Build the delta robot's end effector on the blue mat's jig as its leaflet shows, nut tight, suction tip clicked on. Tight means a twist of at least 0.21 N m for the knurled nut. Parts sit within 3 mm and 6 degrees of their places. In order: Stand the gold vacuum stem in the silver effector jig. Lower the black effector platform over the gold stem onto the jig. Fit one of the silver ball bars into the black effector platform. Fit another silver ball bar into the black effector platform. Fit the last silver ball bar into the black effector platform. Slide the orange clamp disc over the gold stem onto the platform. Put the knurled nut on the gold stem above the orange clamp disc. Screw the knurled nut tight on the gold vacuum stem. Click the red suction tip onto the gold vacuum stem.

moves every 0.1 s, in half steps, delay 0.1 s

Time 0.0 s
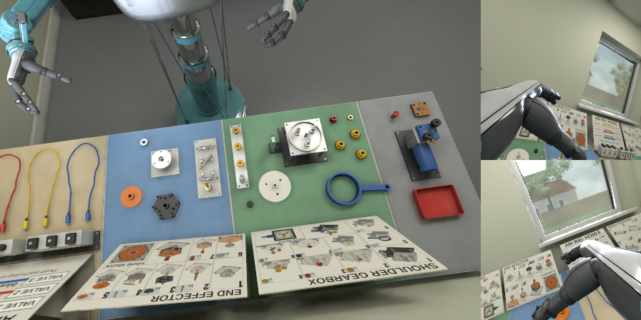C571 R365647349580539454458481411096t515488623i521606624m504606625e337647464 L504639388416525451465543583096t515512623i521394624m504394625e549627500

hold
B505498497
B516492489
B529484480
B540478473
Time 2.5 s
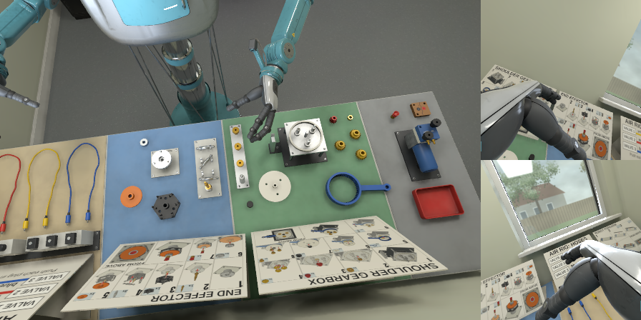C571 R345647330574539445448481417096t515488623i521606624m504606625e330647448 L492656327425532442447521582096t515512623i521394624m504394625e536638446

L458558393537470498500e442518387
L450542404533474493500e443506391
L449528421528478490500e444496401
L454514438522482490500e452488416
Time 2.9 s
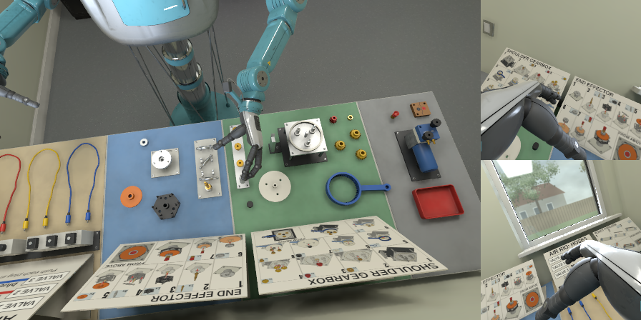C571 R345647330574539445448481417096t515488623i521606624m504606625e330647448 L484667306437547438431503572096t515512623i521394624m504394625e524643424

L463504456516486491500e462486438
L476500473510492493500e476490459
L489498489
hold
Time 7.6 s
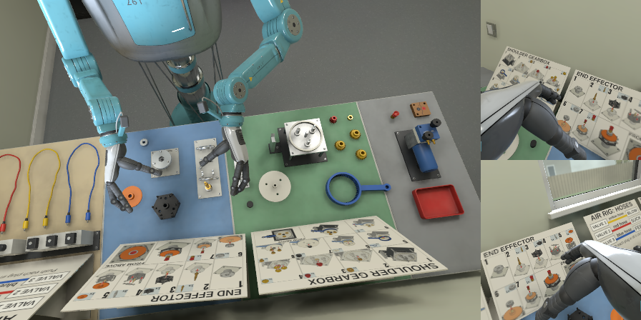C571 R428668288568557454444500417096t515488623i521606624m504606625e366668384 L477669297445557439425500567096t515512623i521394624m504394625e522655405

Re503536481 Le508532485
Re505536480 Le508530483
Re505536480 Le508530483
Re507536479 Le508530483
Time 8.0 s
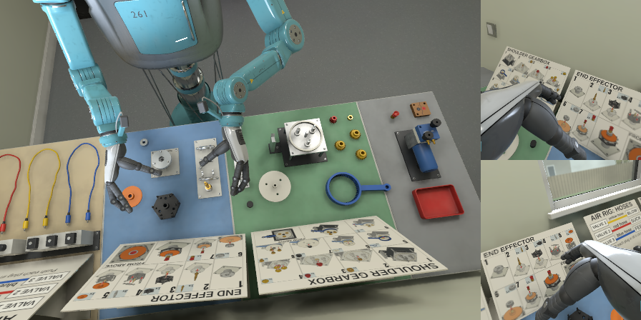C571 R428668288568557454444500417096t515488623i521606624m504606625e367676380 L477669297445557439425500567096t515512623i521394624m504394625e524662402

Re506534478 Le507530481
Re506534478 Le507530481
Re508534477 Le507530479
R500500500e510534475 Le507530479
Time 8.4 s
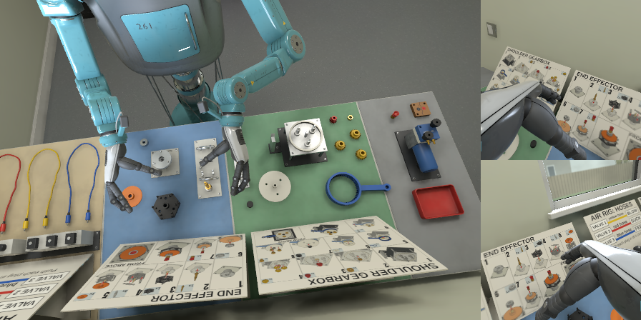C571 R428668288568557454444500417096t515488623i521606624m504606625e368683375 L477668297445557439425500567096t515512623i521394624m504394625e526668398

Re508530475 Le507528479
Re507524479 L500500500e503522482
R500500500e506518484 Le503518487
R500502500e505516488 L498502501e503514489
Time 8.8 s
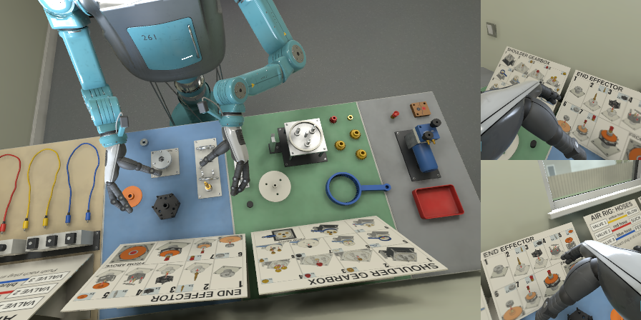C571 R428668288568557454444500417096t515488623i521606624m504606625e370689370 L478668297445557439425500567096t515512623i521394624m504394625e527674394

Re504514491 Le501512489
hold
R500502500e501506496 L500502500e501506496
hold
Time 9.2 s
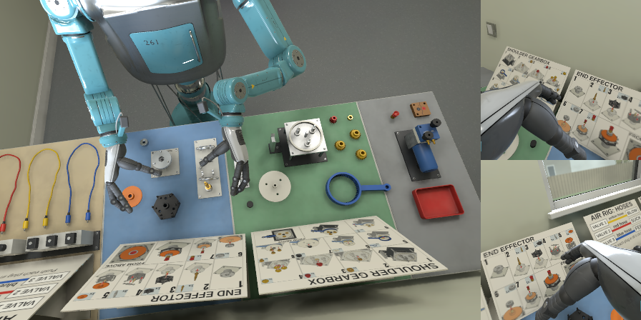C571 R428668288568557454444500417096t515488623i521606624m504606625e371692368 L477669297445557439425500567096t515512623i521394624m504394625e527676392

hold
hold
hold
hold
hold
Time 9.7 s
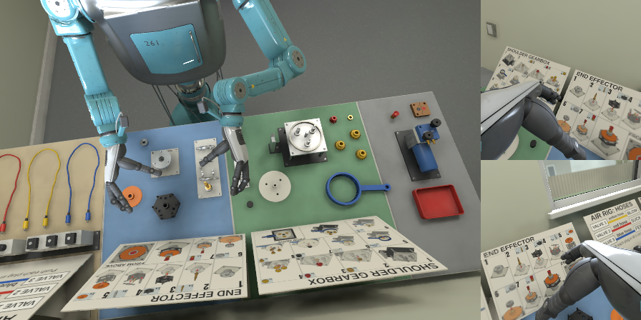C571 R428668288568557454444500417096t515488623i521606624m504606625e371692368 L477669297445557439426500567096t515512623i521394624m504394625e527677392

Rm500499500
Ri498500500m500488501
Ri496500500m500457488
Ri495500500m501442464
Rm502454454
Ri498500500m502478464
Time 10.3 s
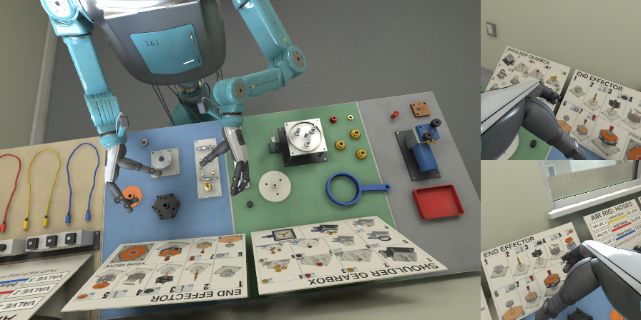C571 R428669288568557454444500417082t515488623i518606624m504565614e371692368 L477669297445557439426500567096t515512623i521394624m504394625e527677392

hold
Rm500498493
Rm500500495
R500504500500498500500t500505501i499495501 L500502500501502498500t500496501i500505501m500505500
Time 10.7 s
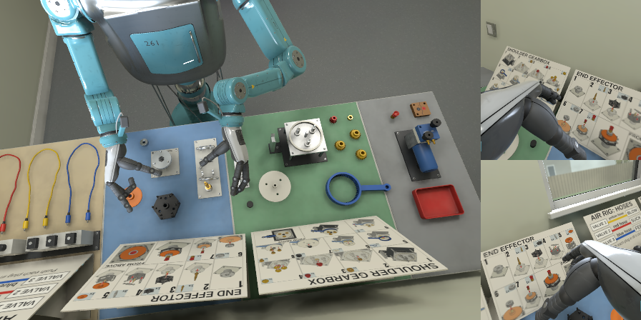C571 R428669288568557454444500417071t515488623i516605624m506543578e371692368 L477669297445557439426500567096t515512623i521394624m504394625e527677392

R498514499501494502500t500510501i499489501e479500498 L498506501502506493500t500490501i500510501m500511500
R495526495501486504500t500512501i500489501e462500498 L496510501505510488500t500489501i500512501m500512500
R489540491502480506500t500513500i500488500e455502502 L492514502507516481500t500488500i500512500m500512500
R487550489502474508500t500512500i500487500 L490518503510520476500t500488500i500511500m500512500
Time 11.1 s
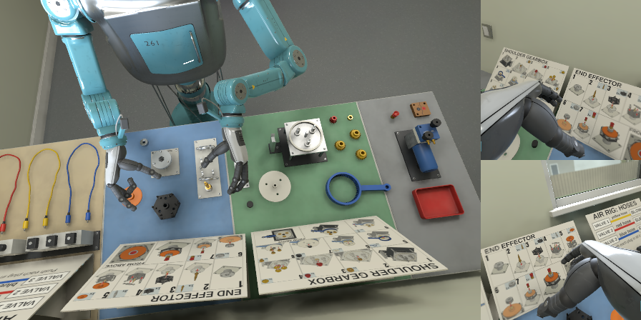C571 R427671288569559458448499414058t515497624i515595625m506544574e367693368 L477670298445561442428502570085t515503624i521404626m504403625e528676392

R485560490503470510500t500513500i500487500 L488524503511522474500t500488500i500511500m500512500
R484562488503466510500t500514500i500487500 L486524502511524474500t500487500i500511500m500512500
R484566488503466512500t500512500i500488500 L486524502511526472500t500488500i500512500m500512500
R484566488503466512500t500510500i500490500 L487524504513526472500t500489500i500512500m500512500
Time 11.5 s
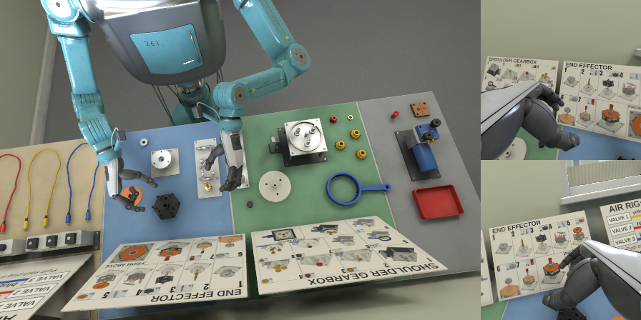C571 R425683286572564474467498405035t515512624i515580625m506544574e357693369 L475675299450574456441508580057t515490624i521418626m504417625e529672390

R486566487503466510500t500508500i500495500 L487526504513524472500t500491500i500511500m500511500
R486564487503466510500t500502500i500497500 L485526504511524472500t500492500i500506500m500505500
R486564487503466510500t500502500 L487524504511526472500t500497500i500504500m500504500
R486562487501468510500i500497500 L487524504513526472500t500497500
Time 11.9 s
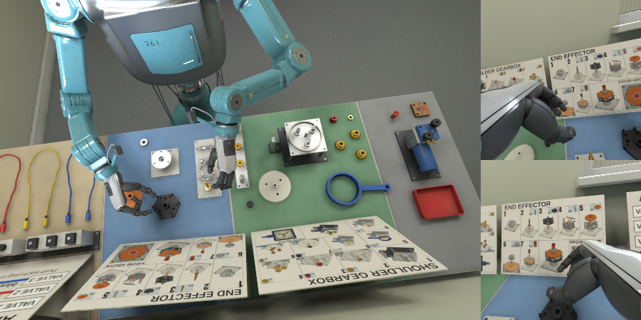C571 R422698284571570493492499400020t515522624i515571625m506544574e349690368 L472681300460587471459511590032t515478624i521431626m504430625e529668387

R487560491500474508500t501509498i501490498m500500498 L487526504513524472500t500498499i500503499m500502499
R492552494502482506500t500501500i500499500m500499500 L485526504511524472500t500499500i500500499m500501500
R497540497m500500501 L483526505511526474500t500499500i500499500
R500526500t499497501i499505501 L485526504513526473500
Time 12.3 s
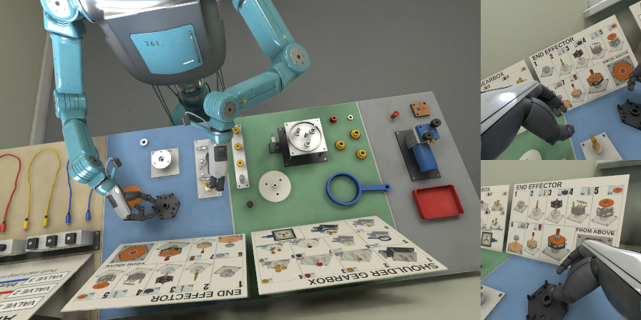C571 R419710283567574507511500401013t516527624i516565624m506544573e347687365 L469687302475596485478510597026t515475624i521434625m504433625e527664383

R501514502 L485526504513524472500e481478476
L485528504511522472500
L487530504510520476500
L490532503508516483500
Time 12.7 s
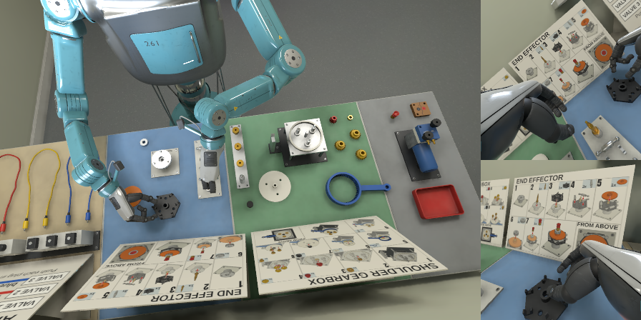C571 R419714283567574508512500401018t515523624i515570625m506544575e348688366 L467692303493600496497504600027t515474624i521432625m504432625e523661378

L494534502
L498528501501502498500
L500516500
hold
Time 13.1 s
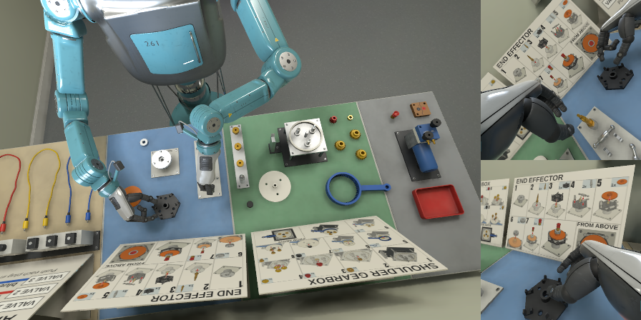C571 R419714283566574508512500401018t515523624i515570625m506544575e348688366 L466699303500600500504500600027t515474624i521432625m504432625e520662377

hold
hold
R505512511 L485506500498500501500
R508526523 L473516499
R513534523 L473528499
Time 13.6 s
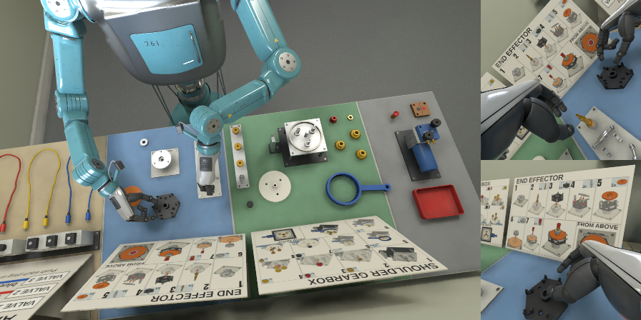C571 R419714283566574508511500401018t515523624i515570625m506544575e348688366 L465700303500600500504500600027t515474624i521432625m504432625e520662377

R515536517 L481536499
R517534508 L492540500
R514530504500498500500t500504500i500497500 L498540501
R509518502t500506500i500495500 L500536500
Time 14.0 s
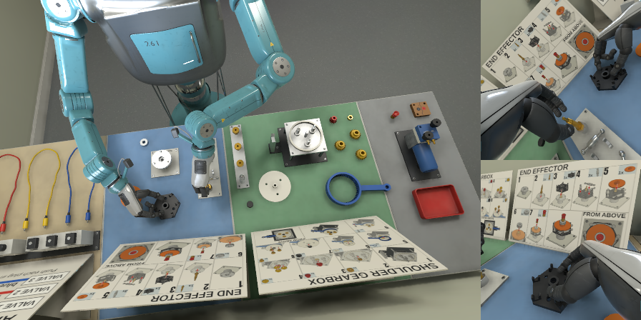C571 R422722287566574508512500401018t515523624i515570625m506544575e349691370 L461707303500600500504500600027t515474624i521432625m504432625e516666377

R504508499t500506500 L500530500t500497500i500503500m500503500
Rt500505500i500495500 L500520500t500495500i500505500m500505500
Rt500501500i500499500 L500510500i500505500m500505500
Rt500506498i500494498m500500499 Lt500496500i500505500m500505500
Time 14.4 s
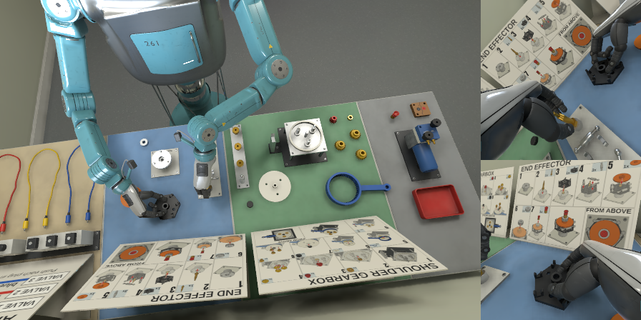C571 R423724287567574508512500401012t515528625i515566626m506544575e351692369 L461713303500600500504500600023t515472624i521434625m504435625e515669378

R500498500t500507498i501493498m500500497 Lt500496500i500505500m500505500
R500488500 Lt500496500i500505500m500505500
R500474500t500506499i501493499m500500497 Lt499496500i500506500m500505500
R500468500t501506499i501494499m500500497 Lt499496500i500506500m500505500
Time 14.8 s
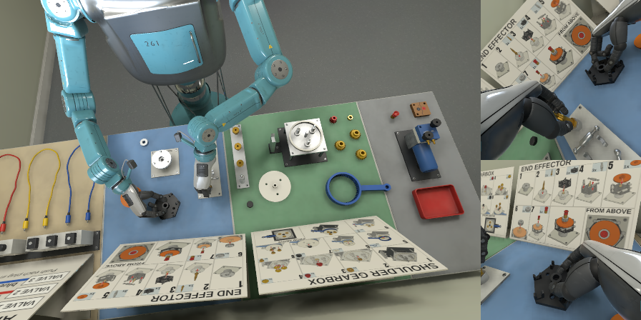C571 R423723287566574509512500401008t515530624i516563625m506544572e350692369 L461714303500600500504500600012t516467624i521440626m504441626e515669378

R500472500m500500497 L500498500t500496500i500506500m500505500
R500484500t502508498i501493498m500500497 L500484500500502500500t500501500i500503500m500506500
Rt502509497i501491497m500500497 L500470500t501494498i500504498m500502498e507480494
Rt502511497i501490497m500500497 L500462500t501488496i499507497m500502498
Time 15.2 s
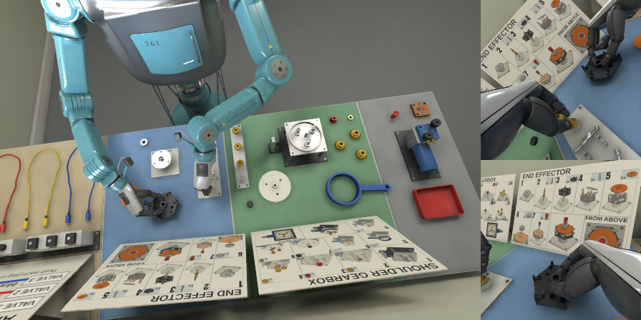C571 R423718287566574508512500401008t515531624i516563625m506544569e350691369 L461713303500600500505500600006t515466625i521445626m504446626e515669378

Rt501512496i501488496m500500497 L500468500t501484495i499507497m500502498
R501500502t502513496i502487496m500500497 L500480500t501484495i499508497m500504498
Rt502515496i503486496m500500497 Li499509496
Rm500501498 Lm501506497
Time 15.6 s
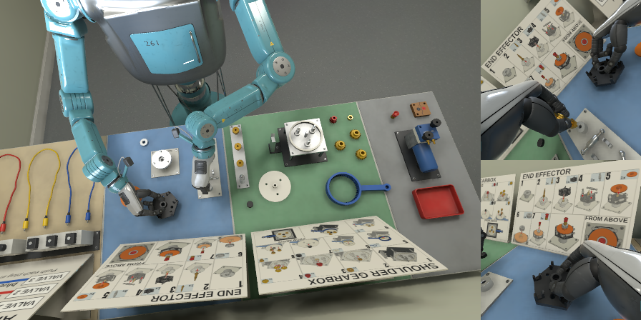C571 R423718287566574508512500401007t515532624i515563625m506544565e350691369 L461706303500600499505501600003t515463624i521446625m504445626e516665377

Ri502485495m500501498 Lt501486495i499511496m501507497
hold
R493498504500502500500 L493498504
R482494509 L482494511
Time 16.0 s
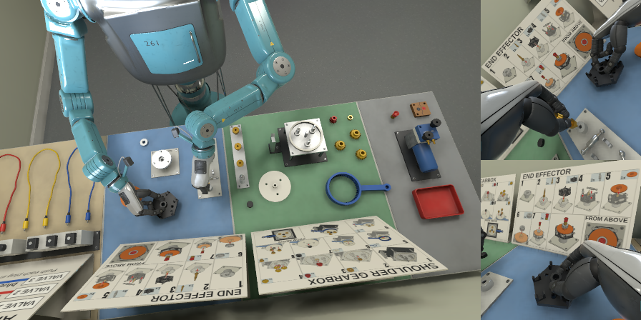C571 R423718287566574508512500401007t515532624i516563625m506545563e349691369 L461706303500600500505500600002t515462624i521446625m504445626e516665377

R464488520500504500500 L464490520498502501500
R448484529500506500500e444502530 L448486529498504501500
R434480537500508500500 L434484539498506501500
R422476542499510498500 L423482544496506501500
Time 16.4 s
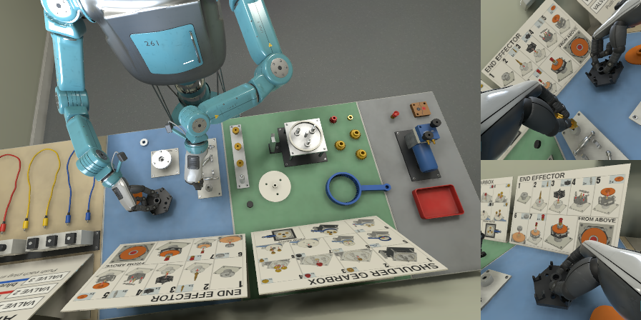C571 R417716291567574506509500400007t515532624i515563625m507545562e343691373 L454704307500600499507501600002t515463624i521447625m504445626e514666376

R418474548499510498500 L418484548496506501500
R418474550500510500500 L414484551498508501500e455500486
R418474548500508500500 L414486551498508501500e452498484
R417476546500508500500 L416486548496506501500
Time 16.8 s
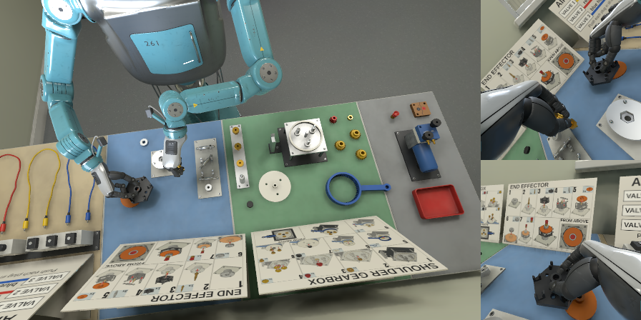C571 R400710300567574500501499400007t515532624i515563625m507545562e327690384 L437701317499600496512504599002t515463624i521447625m504445626e506667374

R423478544500508500500 L423492544498506501500
R434478537500508500500 L432494540498506501500
R448484529501506498500 L454504527
R464490520501504498500 L477516515
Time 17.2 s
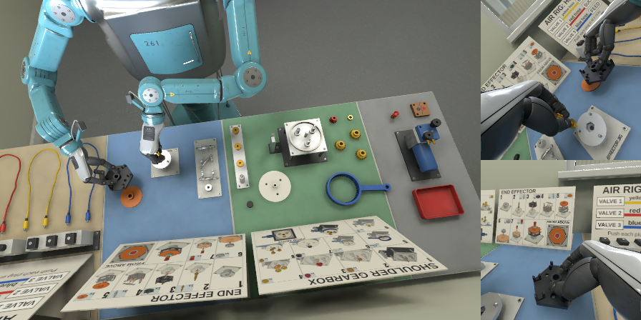C571 R384706309567574496495499400007t515532624i515563625m507545562e313683396 L421699326499600494516506599002t515463624i521447625m504445626e495668371

R478494512500502500500 L495520504500502500500
hold
hold
Lt500486495i500509496m500508496
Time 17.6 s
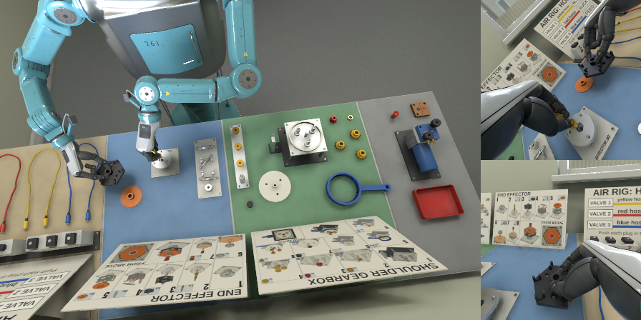C571 R379704312568574494493499400007t515532624i515563625m507545562e309680400 L418702328499600494517506598002t515463624i521447625m504445626e493669372

hold
L500502500
L498510501500504500500
L498520501498508501500i499505498
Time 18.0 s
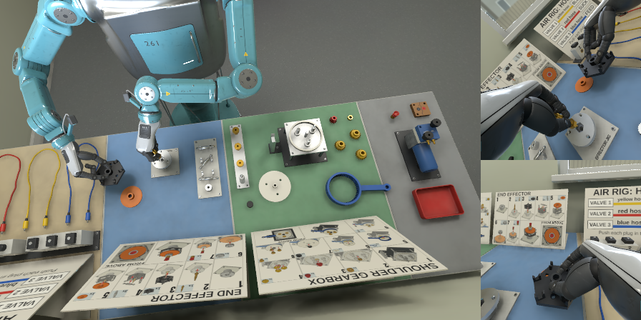C571 R379704312567574495493499400007t515532624i515563625m507545562e309680400 L418702328499600494517506598000t515462624i521449624m503445626e493669372

L500526500
L500526500
L500524500
L500520500m502509495
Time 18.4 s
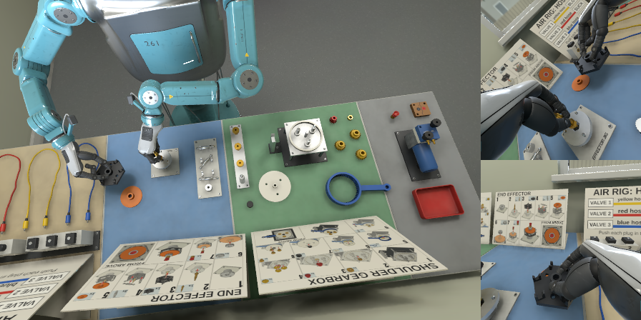C571 R379704312567574495493499400007t515532624i515563625m507545562e309680400 L418707328498600493521507598000t515462624i521449624m503445626e494672373

hold
L500502500
Lm501508496
hold
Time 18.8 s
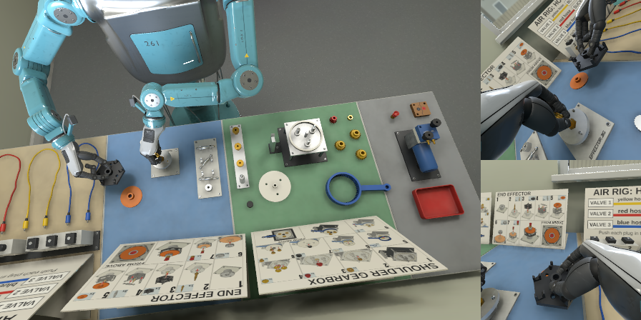C571 R379704312567574495493499400007t515532624i515563625m507545562e309680400 L418709328498600493521507598000t515462624i521449624m504444626e494673374

hold
L500506500t500493498i500503499m500505498
L500510500t500501500i500501500m500501500
L500508500i500499500m500499500
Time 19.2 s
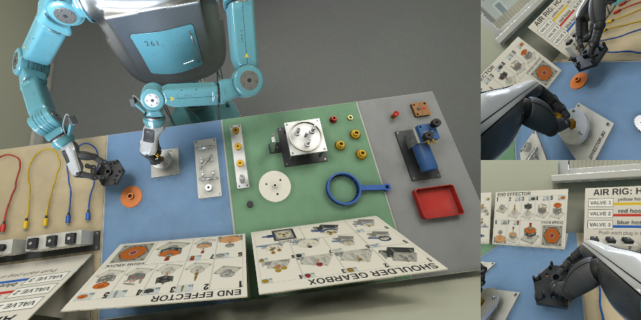C571 R379704312567574495493499400007t515532624i515563625m507545562e309680400 L418710328498600493521507598000t514462624i521449624m504444626e494673374

L500500500t500502500i500498500m501498500
L500486500t500502500i500497500m501498500e503488495
R501498502 L502468501t500499500i500499500m500501499e506480490
R510488506 L506448500501500504500t500504500i500494500m500495499
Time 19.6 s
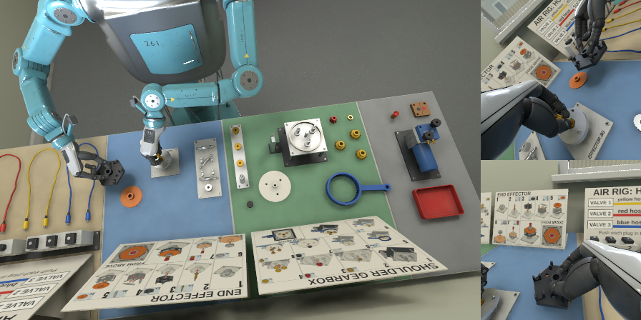C571 R379704312567574495493499400007t515532624i515563625m507545562e309680400 L418710328498600493521507598005t514465624i522447624m504441626e495673374

R523478508 L513438496503500510500t501510500i500487501m500490499
R546472516 L531458485503498520500t501512500i500485501m500488500
R568474527 L547488476506496529500m500492500
R584476535 L557506472507494533500t500504500i499494500
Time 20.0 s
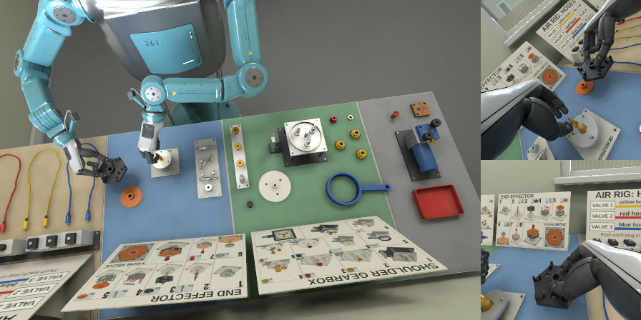C571 R383700314567574495493499400007t515532624i515563625m507545562e311681399 L421699327491599494520507598023t515472624i522436625m504433625e499669373

R593478536 L556508470506494536500
R596478538 L556508470506494536500
R596478538 L557510472506494536500
R587482536 L557510472506494536500e555512541
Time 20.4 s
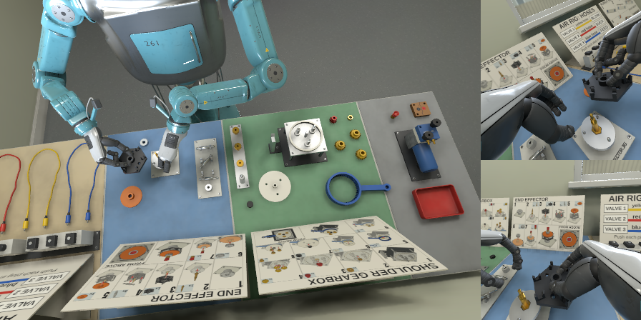C571 R402696321567574495493499400007t515532624i515563625m507545562e321690394 L431700321466594499514507599031t515476624i521430625m504430625e513675381

R573488530 L557512472506494536500
R544504517 L556510470508494535500
R519520507 L554512470508494535500
R502518501 L552512471506494536500
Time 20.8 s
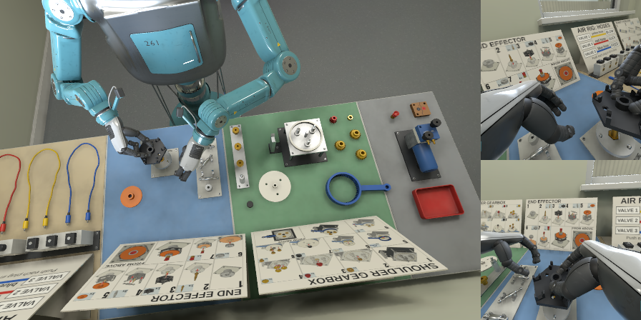C571 R417694327567574494493499400007t515532624i515563625m507545562e333697390 L442702315444583501508504600032t515476624i521430625m504430625e523677389

R501508502 L553512473506494536500
L549510476505494532500
R500500500t503513496 L540508481505494526500
L529506484503496520500
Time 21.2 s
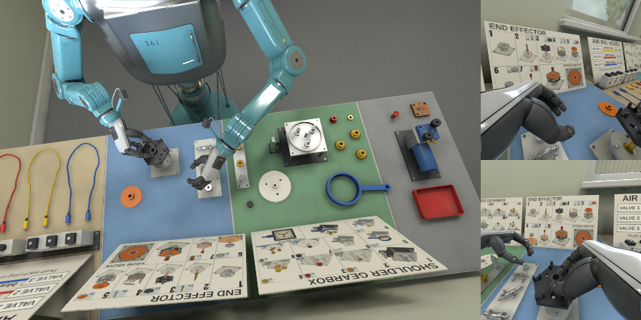C571 R418696328567574495493499400007t515532624i515563625m507545562e334697391 L452704309425566502503502600032t515476624i521430625m504430625e528678394

L520504488502498514500
hold
L502500499
L500500500500498500500
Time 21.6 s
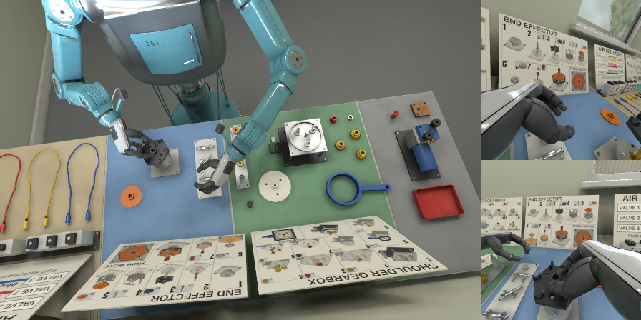C571 R417696328567574495493499400007t517532624i515562625m507545562e334697391 L457704307418558501502500600032t515476624i521430625m504430625e528680396

L500500500
hold
hold
hold
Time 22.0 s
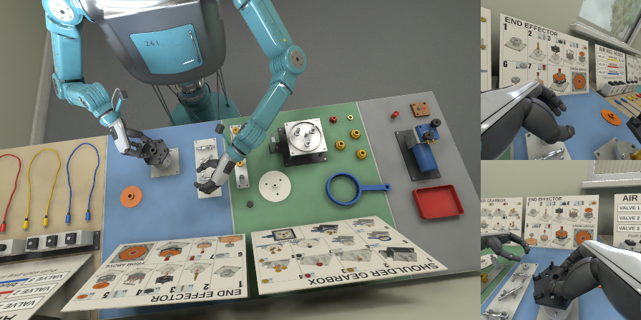C571 R417696328567574495493499400007t517532624i515562625m507545562e334697391 L457704307418558501501500600032t515476624i521430625m504430625e528680396

R500502500498496501500
R498508499496492499500
R498524499496492499500
R498540501
R499552502498498501500
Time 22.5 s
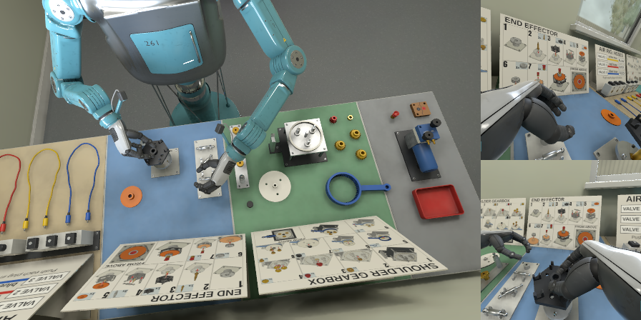C571 R417698327568573496497497400007t517532624i515562625m507545562e331697393 L457704307418558501501500600032t515476624i521430625m504430625e528680396

R500552500
R500544500
R500532500
R500522500
